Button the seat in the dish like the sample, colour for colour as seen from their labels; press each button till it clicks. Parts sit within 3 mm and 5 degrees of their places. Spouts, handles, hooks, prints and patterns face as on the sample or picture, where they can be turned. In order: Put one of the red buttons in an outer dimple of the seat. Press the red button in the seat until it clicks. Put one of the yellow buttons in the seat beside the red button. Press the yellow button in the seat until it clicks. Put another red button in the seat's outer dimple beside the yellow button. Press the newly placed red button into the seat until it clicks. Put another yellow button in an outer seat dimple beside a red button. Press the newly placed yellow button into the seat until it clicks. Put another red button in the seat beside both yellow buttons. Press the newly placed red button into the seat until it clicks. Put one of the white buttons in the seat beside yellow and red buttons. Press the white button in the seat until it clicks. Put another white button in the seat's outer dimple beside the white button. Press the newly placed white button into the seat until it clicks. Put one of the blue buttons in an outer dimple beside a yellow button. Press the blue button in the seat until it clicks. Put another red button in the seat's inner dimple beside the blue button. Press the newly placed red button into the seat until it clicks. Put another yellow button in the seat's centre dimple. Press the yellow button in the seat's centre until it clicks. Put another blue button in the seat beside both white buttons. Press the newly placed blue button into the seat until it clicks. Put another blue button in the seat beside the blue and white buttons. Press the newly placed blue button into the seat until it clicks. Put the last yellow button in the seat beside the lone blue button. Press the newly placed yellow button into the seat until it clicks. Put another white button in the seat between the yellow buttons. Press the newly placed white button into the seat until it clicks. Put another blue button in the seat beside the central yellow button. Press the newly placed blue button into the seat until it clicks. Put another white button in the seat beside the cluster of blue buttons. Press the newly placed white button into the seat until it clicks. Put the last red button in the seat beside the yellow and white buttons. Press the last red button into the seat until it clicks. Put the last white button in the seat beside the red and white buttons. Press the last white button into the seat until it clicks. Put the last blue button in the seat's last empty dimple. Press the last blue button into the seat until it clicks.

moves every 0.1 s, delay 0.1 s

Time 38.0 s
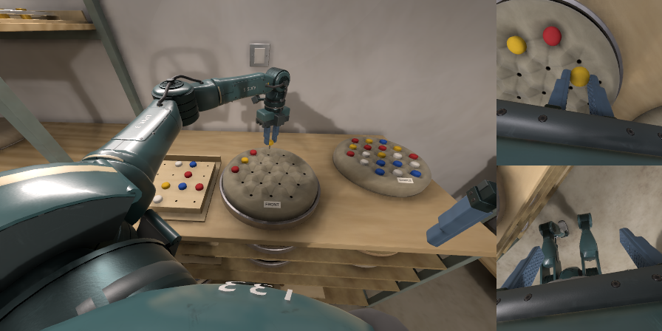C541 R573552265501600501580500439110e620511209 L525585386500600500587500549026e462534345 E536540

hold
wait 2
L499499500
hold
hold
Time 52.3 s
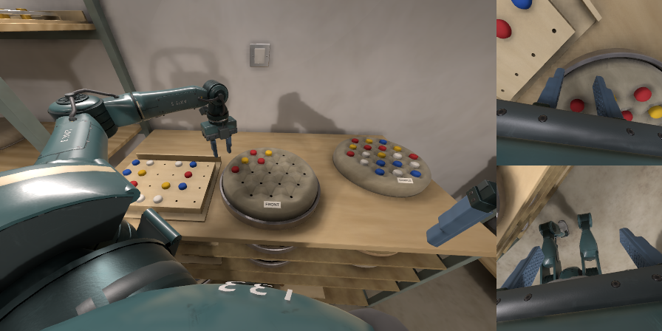C541 R573552265501600501580500439110e620511209 L473592377500600500587500549042e413538331 E536540

L443501504
L443502504
L444503505
L445508504
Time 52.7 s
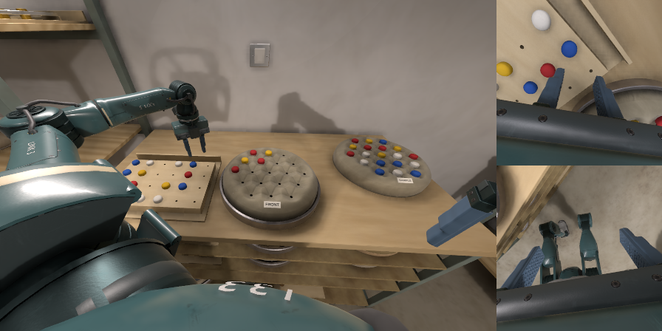C541 R573552265501600501580500439110e620511209 L449592379500600500587500549042e401540321 E536540

L449515504
L465522503
L483525502
L495518500
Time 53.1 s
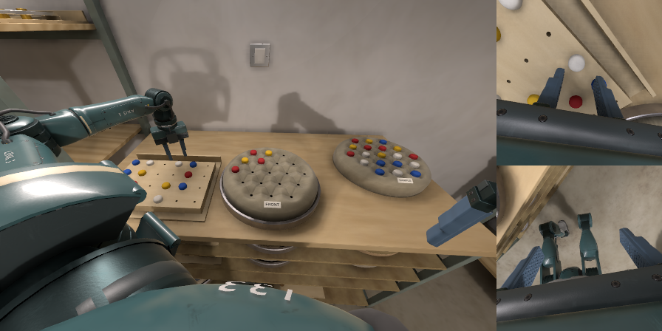C541 R573552265501600501580500439110e620511209 L434601381500600500587500549042e397541315 E536540

hold
hold
hold
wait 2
L499507501500500500497
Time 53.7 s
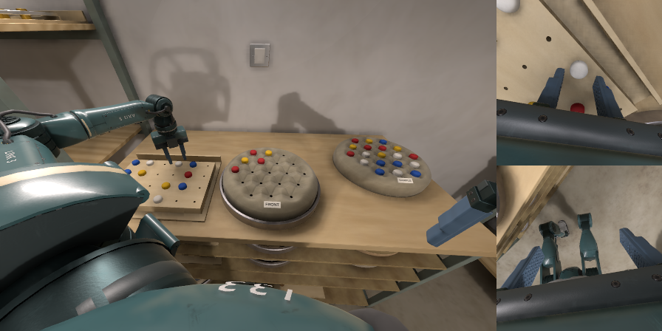C541 R573552265501600501580500439110e620511209 L433602381500600500587500549042e396541315 E536540

L497514501
L498513501
L499508500500500500460
L500502500
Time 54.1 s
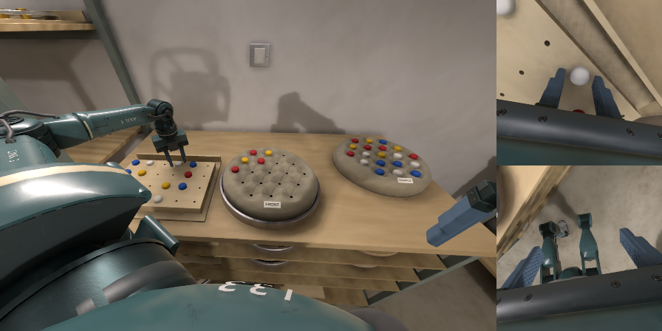C541 R573552265501600501580500439110e620511209 L433607381500600500587500549035e397541316 E536540

hold
hold
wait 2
L500498500
L500493500
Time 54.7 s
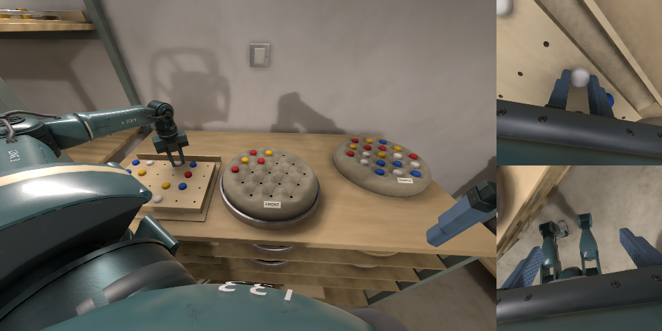C541 R573552265501600501580500439110e620511209 L433607381500600500587500549026e397541316 E536540

L500486500
L500478500
L501471500
L507463498
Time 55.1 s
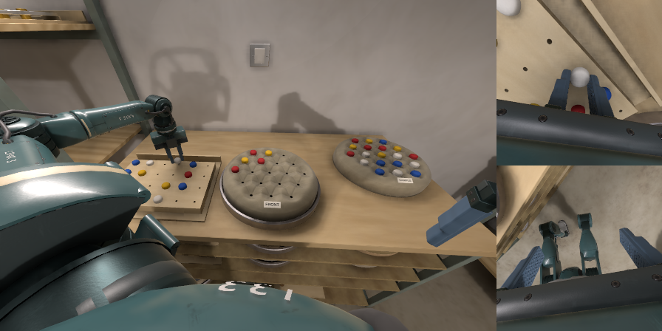C541 R573552265501600501580500439110e620511209 L433600381500600500587500549026e396541315 E536540

L516459496
L530466492
L542478489
L550490488
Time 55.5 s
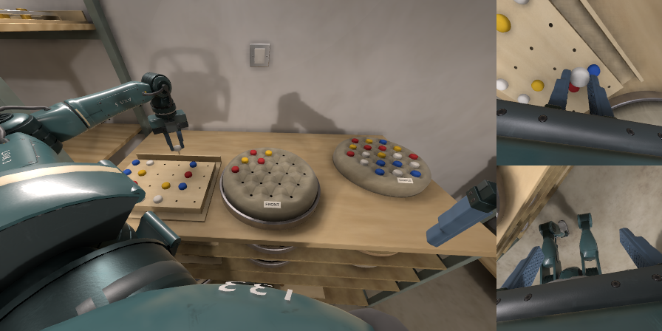C541 R573552265501600501580500439110e620511209 L442585378500600501587500549026e399540318 E536540

L552497488
Re500500500 L552501487e518494519
L552501487
L551499487
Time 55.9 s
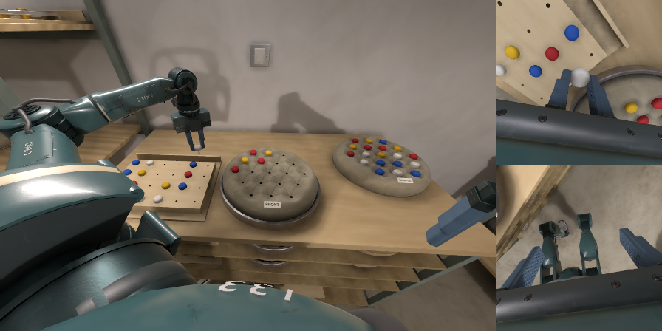C541 R573552265501600501580500439110e620511209 L464583372499600500587500549026e407538326 E536540

L551501486
L552500487
L552500487
L552500487
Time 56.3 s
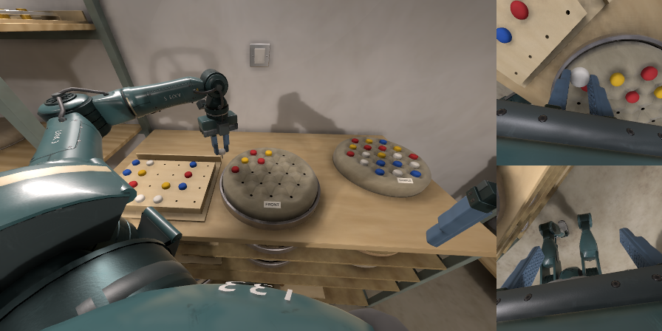C541 R573552265501600501580500439110e620511209 L485583366499600500587500549026e420536335 E536540

L550501487e535493517
L540504490
L529506493
L514506496
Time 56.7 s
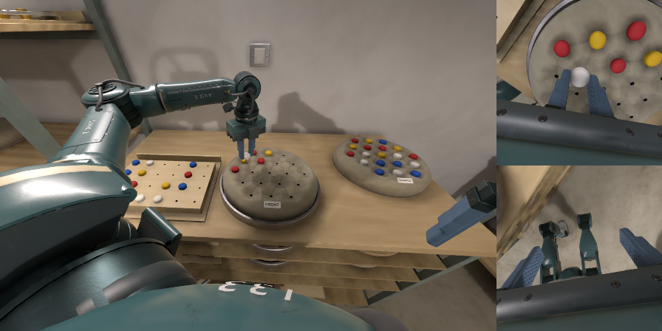C541 R573552265501600501580500439110e620511209 L504584361499600500587500549026e433534341 E536540

hold
L500500500
hold
L500501500
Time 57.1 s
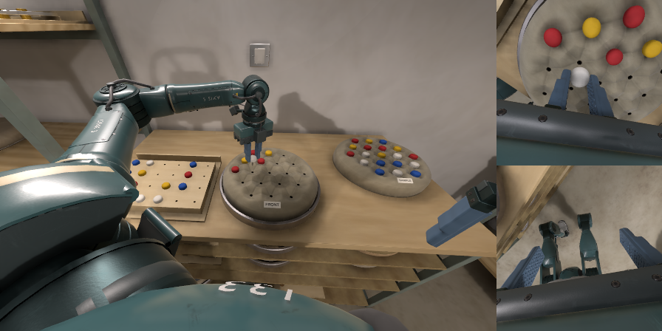C541 R573552265501600501580500439110e620512209 L507585360500600500587500549026e434534341 E536540

L500507500
L500514499
L500518499
L500517499
